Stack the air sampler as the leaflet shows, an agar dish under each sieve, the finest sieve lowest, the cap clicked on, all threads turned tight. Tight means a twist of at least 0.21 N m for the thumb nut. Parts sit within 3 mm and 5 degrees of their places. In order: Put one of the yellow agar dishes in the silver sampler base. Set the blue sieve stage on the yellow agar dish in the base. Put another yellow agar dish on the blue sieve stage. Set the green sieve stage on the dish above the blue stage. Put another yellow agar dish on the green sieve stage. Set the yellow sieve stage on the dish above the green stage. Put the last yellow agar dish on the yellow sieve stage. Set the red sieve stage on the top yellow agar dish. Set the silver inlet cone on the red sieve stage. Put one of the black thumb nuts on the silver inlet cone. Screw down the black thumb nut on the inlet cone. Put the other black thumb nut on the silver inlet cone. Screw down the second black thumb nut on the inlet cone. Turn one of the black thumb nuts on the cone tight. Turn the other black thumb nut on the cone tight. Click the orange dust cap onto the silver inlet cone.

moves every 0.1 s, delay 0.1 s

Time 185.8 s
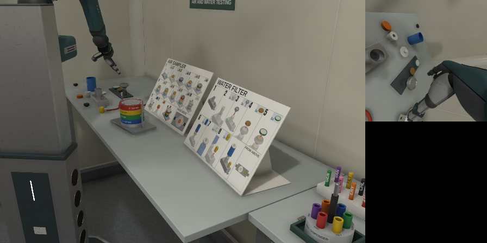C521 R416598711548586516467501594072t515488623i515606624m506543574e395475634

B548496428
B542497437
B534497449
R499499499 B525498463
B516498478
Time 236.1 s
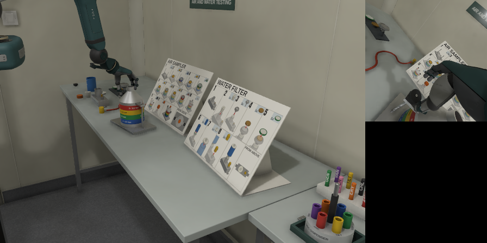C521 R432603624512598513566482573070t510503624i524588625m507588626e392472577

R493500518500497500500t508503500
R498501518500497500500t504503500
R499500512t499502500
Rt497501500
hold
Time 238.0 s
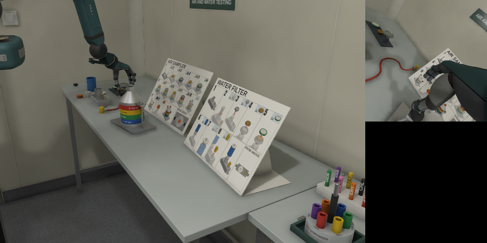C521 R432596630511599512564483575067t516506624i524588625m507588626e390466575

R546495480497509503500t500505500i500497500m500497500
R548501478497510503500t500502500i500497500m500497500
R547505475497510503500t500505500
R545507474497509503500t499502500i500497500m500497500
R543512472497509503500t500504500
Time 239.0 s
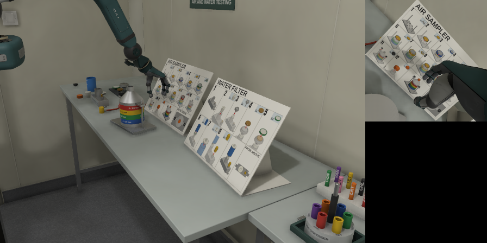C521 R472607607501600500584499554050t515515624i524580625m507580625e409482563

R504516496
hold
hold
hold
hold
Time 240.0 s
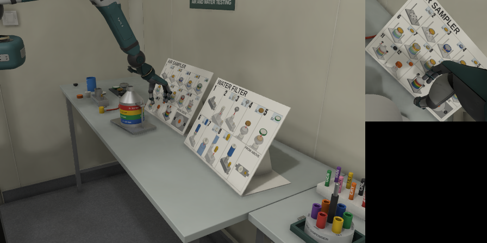C521 R471613614500600500582500557050t515515624i524579625m506579625e410486568

B510500541
B511500547
B513501553
B515501559
B516501564
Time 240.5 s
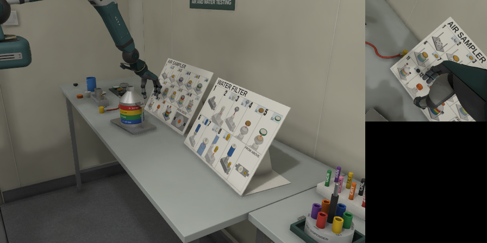C521 R456613641500600500571500571050t515515624i524579625m506579625e404486585

R500500501 B517501568
B518501573
B519501577
R499500500 B519502581
B520502583
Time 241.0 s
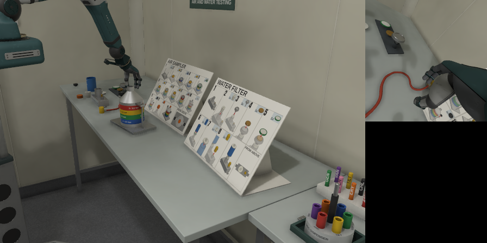C521 R425613677500600500549500587050t515515624i524579625m506579625e390486608

B521502583
B521502584
B521502585
B521502585
B521502584
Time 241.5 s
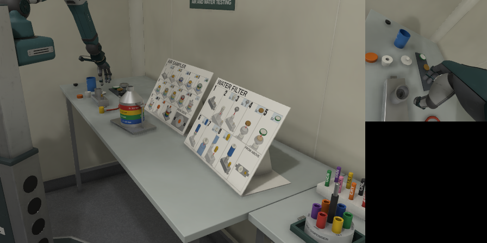C521 R379613705500600500519500598050t515515624i524579625m506579625e368486629

B520502582
B519502579
B519502577
B518502573
B517502568
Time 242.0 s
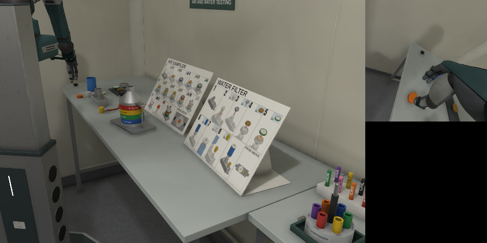C521 R330613717500600500490500599050t515515624i524579625m506579625e341486642

B516501563
B514501558
R501500500 B513501554
B511501548
B510501541
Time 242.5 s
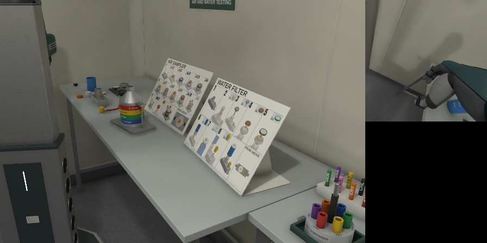C521 R294613717500600500469500595050t515515624i524579625m506579625e321486646

B508501534
B506501527
R501500500 B504501519
B503501512
R501500500 B503501506
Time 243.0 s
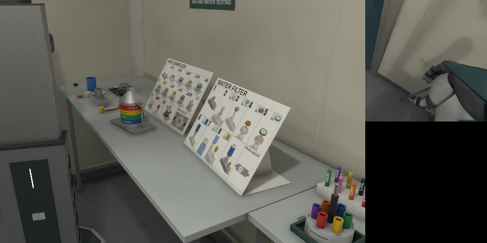C521 R279613715500600500461500592050t515515624i524579625m506579625e312486646

B509501502
B522501500
B537501496
R499502504 B549500492
B556500492
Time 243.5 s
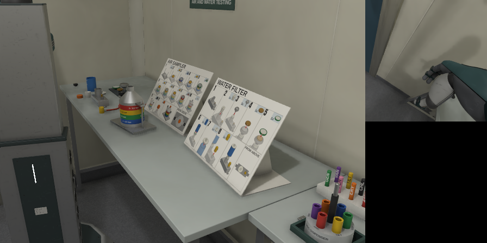C521 R274613728500600500460500592050t515514624i524579625m506579625e308486659

B559500494
B558500495
B552499494
B541499494
B527499496
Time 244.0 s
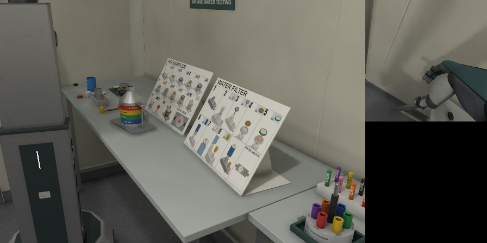C521 R268613756500600500461500592050t515514624i524579625m506579625e301486687

B513499498
hold
hold
hold
hold
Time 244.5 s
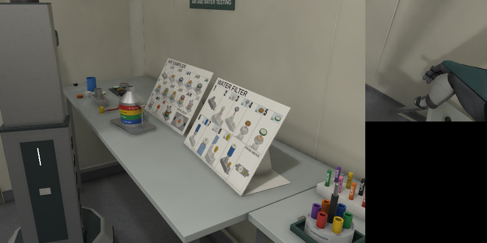C521 R269612759500600500461500592050t515514624i524579625m506579625e301486690

hold
hold
hold
hold
hold
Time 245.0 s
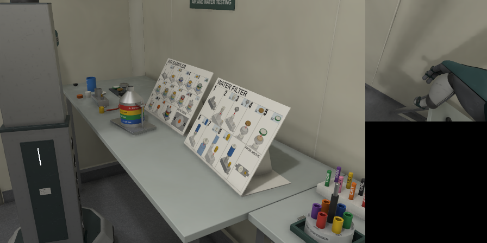C521 R268613759500600500461500592050t515514624i524579625m506579625e301486690

R512505509500503500500 B500500500
R525509519500505500500
R535513526500507500500
R539514527500508500500
R542515526500508500500
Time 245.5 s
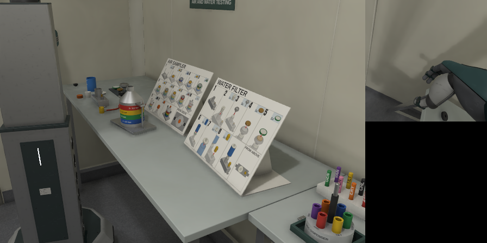C521 R281618769500600500470500595050t515514624i524579625m506579625e308492694

R543514526500508500500
R544514525501508500500
R545514523501508500500
R546514521500508500500
R545513519500508500500
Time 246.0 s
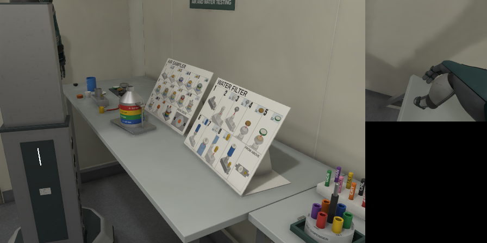C521 R304625781500600499485501599050t515514624i524579625m506579625e320504698

R541512516501507500500
R537510514501506500500
R531508511500505500500
R524507508500504500500
R514504504
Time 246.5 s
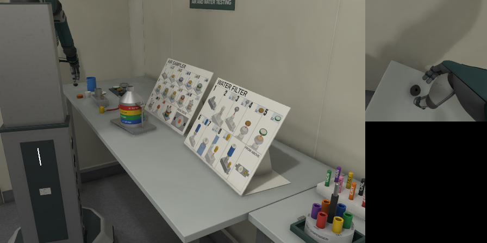C521 R321630788500600499495501600050t515514624i524579625m506579625e329513699

hold
hold
R501500500
hold
hold
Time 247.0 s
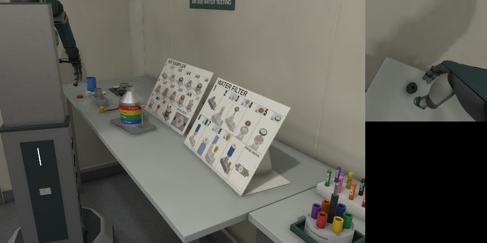C521 R323631788500600500496500600050t515514624i524579625m506579625e329514699

hold
R492502497500499500500
R485505495500497500500
R487509496
R494512497
R498513499
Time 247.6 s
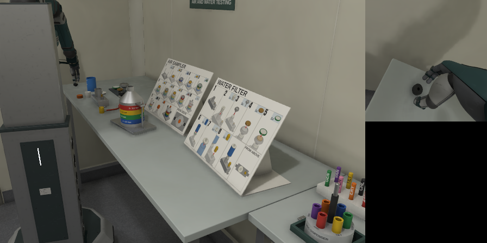C521 R318633787501600500493501600050t515514624i524579625m506579625e327516699

R500512500
R500507500
hold
hold
Rt500505500i500495500m500495500
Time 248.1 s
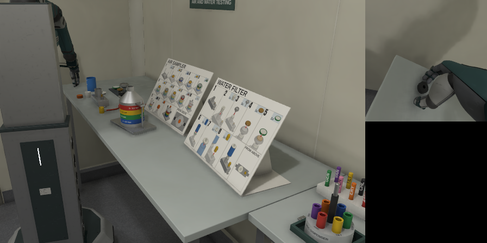C521 R318637787500600500493500600050t515514624i524579625m506579625e327520699

hold
Ri500495500m500495500
Rt500504500i500495500m500495500
Rt500504500i500495500m500495500
Rt500504500i500495500m500495500
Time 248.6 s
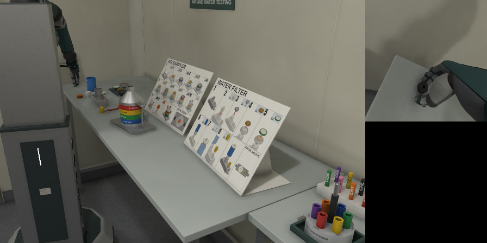C521 R318637787500600500493500600035t516521624i524571625m506571625e327520699

Rt500504500i500495500m500495500
Rt500504500i500495500m500495500
Rt499504500i500495500m500495500
Rt499505500i500494500m500495500
Rt500503499i500498499m500499499
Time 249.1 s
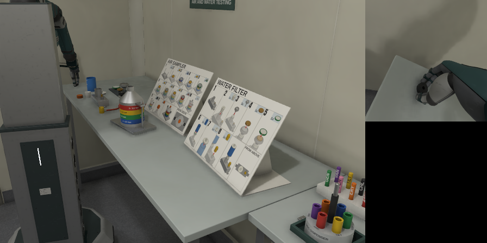C521 R318637787500600500493500600025t515525625i524565626m506564626e327520699

Rt501509497i499497498m500497498
Rt502515496i499495498m500494497
Rt502516496i499493498
Ri499492498m499493497
hold
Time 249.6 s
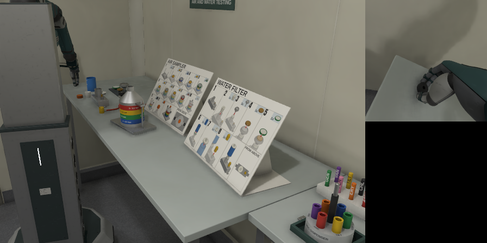C521 R318637787500600500493500600022t515527624i524565625m506564625e327520699

hold
R500489500m500493498
R501476499
R507465496500501500500
R515460491500503500500
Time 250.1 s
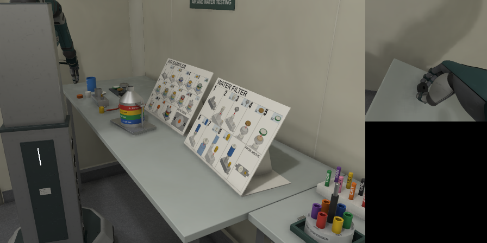C521 R319629786500600500494500600022t515527624i524564625m506564625e328510699

R526462485500504500500
R535467479500506500500
R541473474499507500500
R542478470499507500500
R543482468499508500500
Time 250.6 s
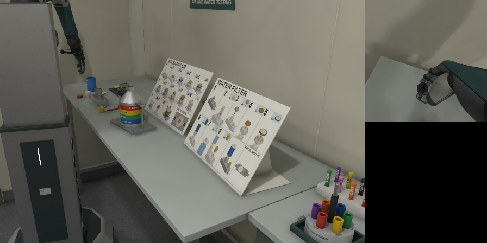C521 R337612775500600501505499600022t515527624i524564625m506564625e337486697

R543484466499508500500
R544486465499509500500
R544486466499509500500
R545485467499509500500
R545485468499509500500
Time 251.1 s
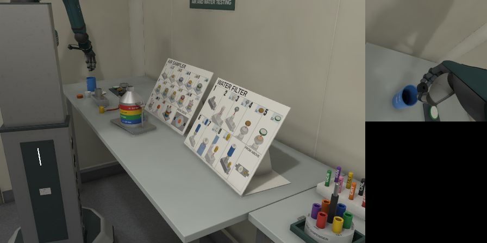C521 R359604757500600500521500598022t515527624i524564625m506564625e348472690

R545485468500510500500
R545484468500510500500
R546483468499510500500
R546482468499511500500
R545482468500511500500
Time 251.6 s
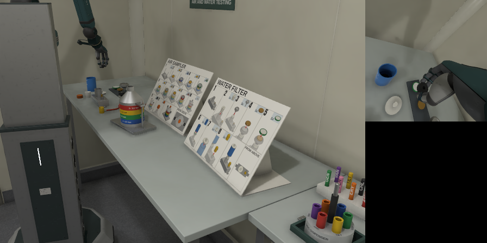C521 R382595740500600500539500592022t515527624i524564625m506564625e360462680

R544482468500511500500
R541483469499510500500
R538485472499509500500
R533487476500508500500
R526489480500507500500
